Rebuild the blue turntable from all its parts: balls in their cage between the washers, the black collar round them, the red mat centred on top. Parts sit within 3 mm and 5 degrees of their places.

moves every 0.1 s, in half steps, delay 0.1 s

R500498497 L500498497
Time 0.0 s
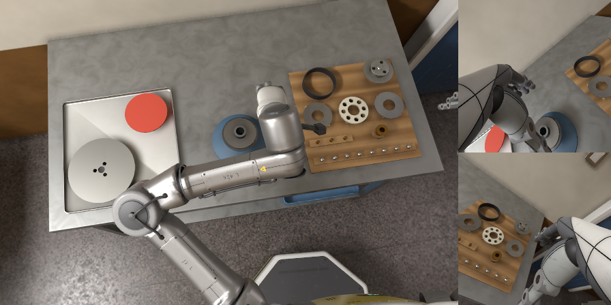C572 R636710329500600500493500600104t509490633i525612635m507613635r489613631e713694278 L529716342500600500507500400104t509510633i525388635m506387635r489387631e454698281

hold
Rr500489501
Rr499455493
Ri501500500r499437468
Rr500447443
Rr501475449
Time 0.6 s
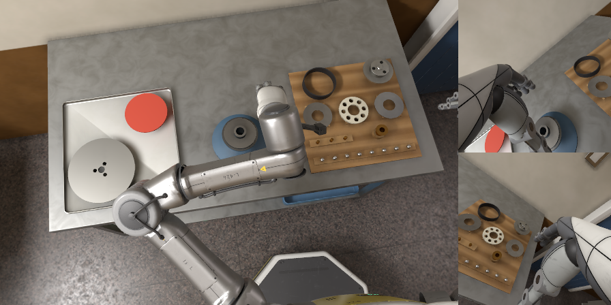C572 R636710329500600500493500600104t509490633i525612635m507613635r488568623e713694278 L529716342500600500507500400104t509510633i525388635m506387635r489387631e454698281

hold
Rr501500492
Rt500502501i500499500
Rt501506501i500496501m500496500
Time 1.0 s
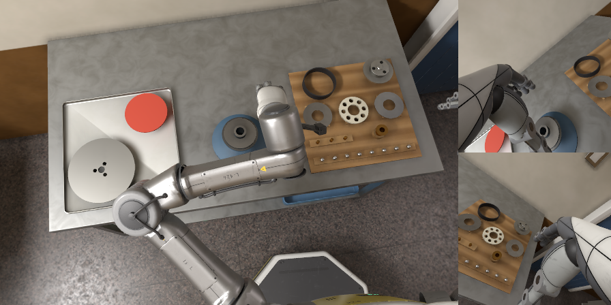C572 R636710329500600500493500600104t509490633i526612635m507613635r489543572e713694278 L529716342500600500507500400104t509510633i525388635m506387635r489387631e454698281

R498496499t501509501i500493500m500493500
Rt502510500i500491500m500490500
Rt501507500i500490500m500489500
Ri500490500m500489500
